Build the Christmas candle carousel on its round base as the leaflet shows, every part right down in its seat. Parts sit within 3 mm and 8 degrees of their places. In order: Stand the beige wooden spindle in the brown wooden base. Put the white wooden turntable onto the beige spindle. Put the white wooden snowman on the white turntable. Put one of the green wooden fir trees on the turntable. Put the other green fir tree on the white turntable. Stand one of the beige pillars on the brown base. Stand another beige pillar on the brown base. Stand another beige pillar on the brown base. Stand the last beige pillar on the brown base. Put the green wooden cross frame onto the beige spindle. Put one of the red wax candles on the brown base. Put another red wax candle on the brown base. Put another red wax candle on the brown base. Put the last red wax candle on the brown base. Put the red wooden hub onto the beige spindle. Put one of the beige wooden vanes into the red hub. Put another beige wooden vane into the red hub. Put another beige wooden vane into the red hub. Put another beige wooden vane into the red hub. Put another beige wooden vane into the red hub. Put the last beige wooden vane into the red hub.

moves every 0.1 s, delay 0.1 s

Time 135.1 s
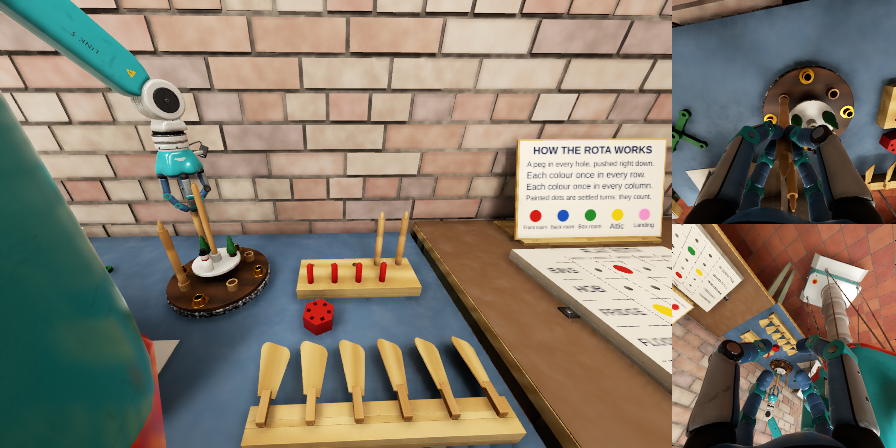C528 R592478212480591537404489475040t500474623i527500623m500527623r473500623e597446123 L416551372500600501579500562009t500510623i510500623m500487623r487500623e393449324 E546528

L500504501i477499484m498526482r525499483
L500505500i477499484m498526482r525499483
L500505500i477499484m498526482r525499483
L499505500i477498484m498526482r525499483
L499504500i477498484m498526481r525498483
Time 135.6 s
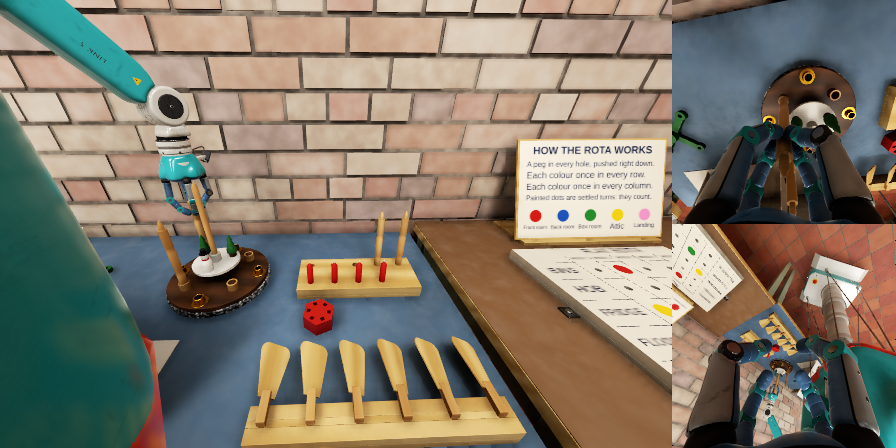C528 R592478212480591537404489475040t500474623i527500623m500527623r473500623e597446123 L417554372500600499579501562009t500510623i510500623m500487623r487500623e393452326 E546528

L499504499i477498484m498526481r525498483
L500505499i477498484m498526481r525498483
L500505500i477498484m498526482r525498483
L500504500i477498484m498526482r525498483
Li477498484m498526482r525498483
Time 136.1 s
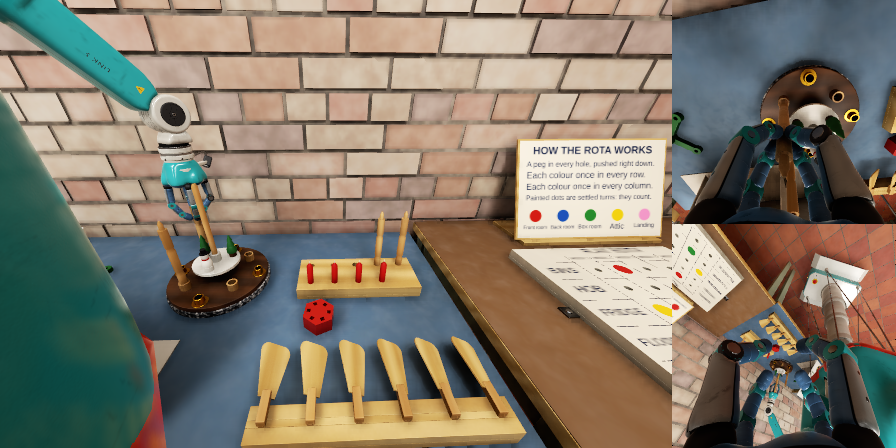C528 R592478212480591537404489475040t500474623i527500623m500527623r473500623e597446123 L416557373500600499579501562009t500510623i510500623m500487623r487500623e393454327 E546528

L500500499i477498485m498526482r525498483
Li477498485m498526482r525498483
Lt499484491i477498485m498526482r525498483
Lt499487493i481498488m498522486r521498487
Lt500495498i492499496m499509496r508499496
Lt500501500i501500500m500499500r499500500
Lt500502500i502500500m500498500r498500500
Lt500503500i503500500m500497500r497500500
Lt500504500i504500500m500497500r497500500
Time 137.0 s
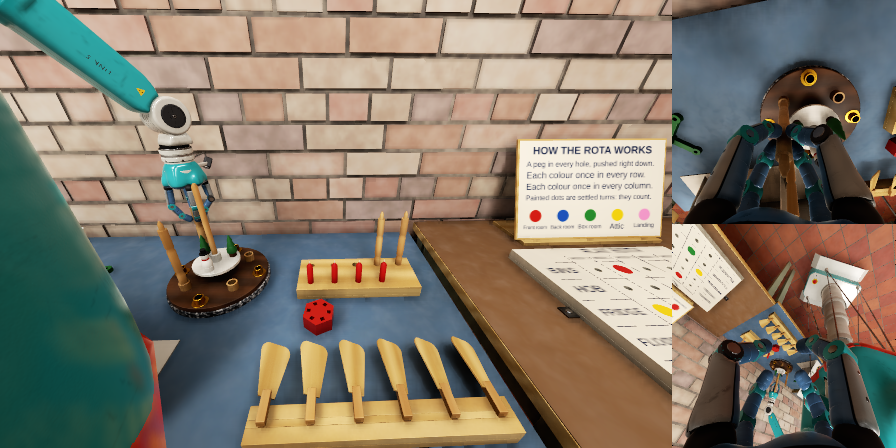C528 R592478212480591537404489475040t500474623i527500623m500527623r473500623e597446123 L416558372499600499579501562013t500512623i512500623m500485623r485500623e393454327 E546528

Lt500508500i509500500m500492500r492500500
Lm500494500r494500500
Lt500505500m500496500r496500500
hold
Li501500500
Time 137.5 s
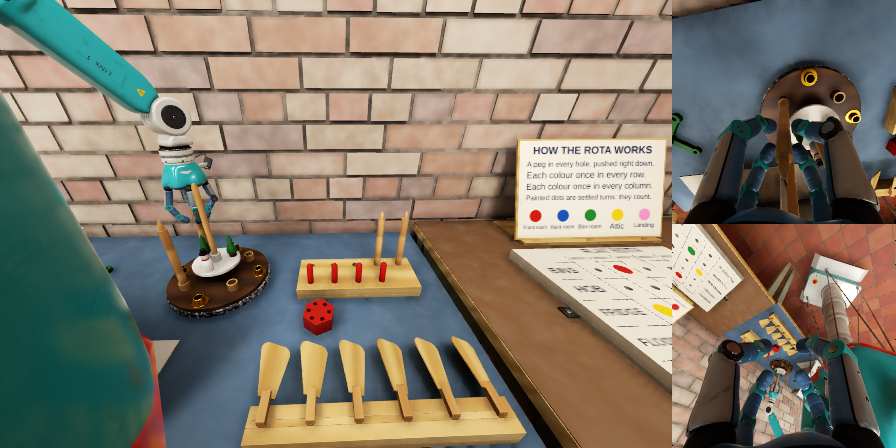C528 R592478212480591537404489475040t500474623i527500623m500527623r473500623e597446123 L416558372499600499579501562028t500521623i521500623m500479623r479500623e393454327 E546528

hold
hold
L499487500
L499476501
L499470500
L501470500t500501500i501500500m500499500r499500500
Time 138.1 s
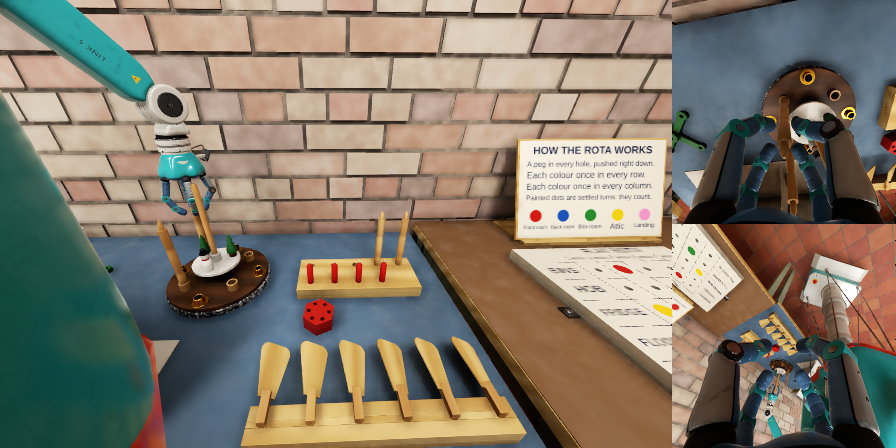C528 R592478212480591537404489475040t500474623i527500623m500527623r473500623e597446123 L416552373499600499579501562029t500521623i522500623m500478623r478500623e393451325 E546528

L508475503e498494494
L518482506t500501500
L532485507
L543485508499500500500
L549487506
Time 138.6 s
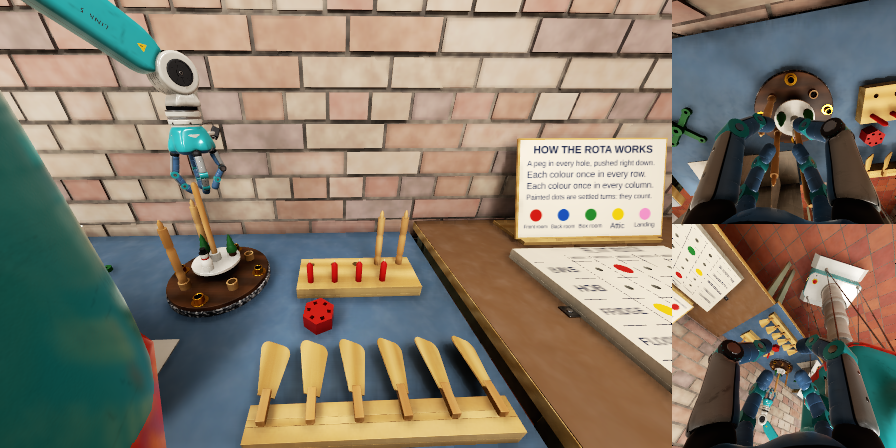C528 R592478212480591537404489475040t500474623i527500623m500527623r473500623e598446123 L427540375500600499579501562031t500522623i522500623m500478623r478500623e393448324 E546528

L550490504
L551495499
L551499496501499500500
L551501493
L551503491
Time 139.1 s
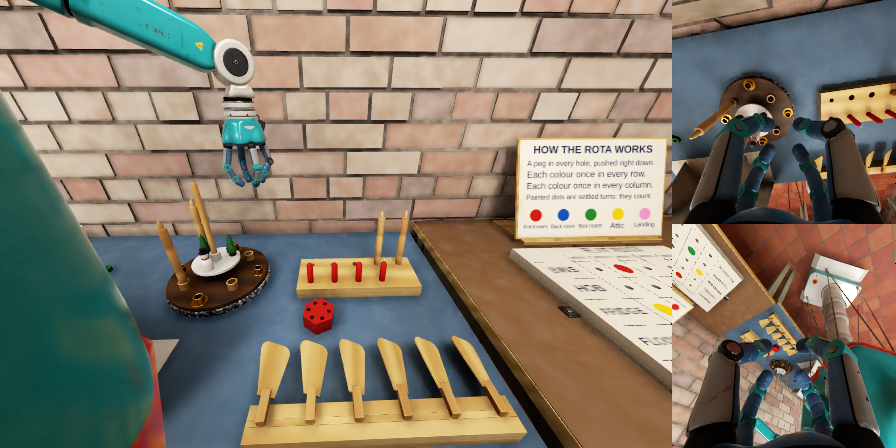C528 R592478212480591537404489475040t500474623i527500623m500527623r473500623e598446123 L455537375500600499578501563031t500522623i523500623m500478623r478500623e400460334 E546528

L550505489
L550506489500499499500
L550506489
L550506490
L550505491501500500500
